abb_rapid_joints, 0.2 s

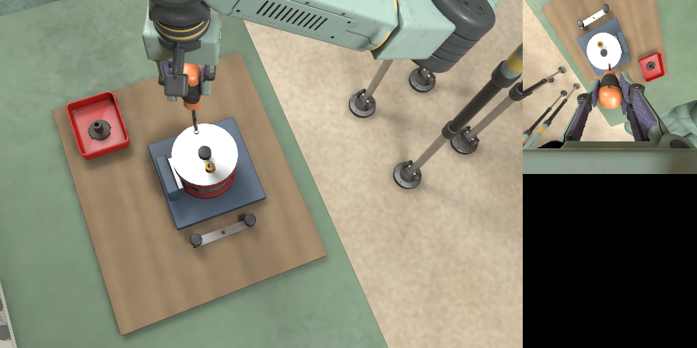R joints -34 116 78 55 -106 -114 96, 818 37 1080, 0 0 -100, 85 -53 0, 31. Torso joints 589. Base. Camera 941 377 1752, -21 -25 -95, -88 48 7
MoveAbsJ [-34.2,115.9,78.1,54.6,-105.7,-113.8,95.6], vmax, fine, tool0;
g_MoveTo 31.0;
Set_torso [589.5];
Set_base [0.0,0.0,0.0];

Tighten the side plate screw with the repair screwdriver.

MoveAbsJ [-34.9,117.2,80.3,55.2,-108.3,-112.5,66.7], vmax, fine, tool0;
g_MoveTo 0.3;
Set_base [0.1,0.2,0.0];
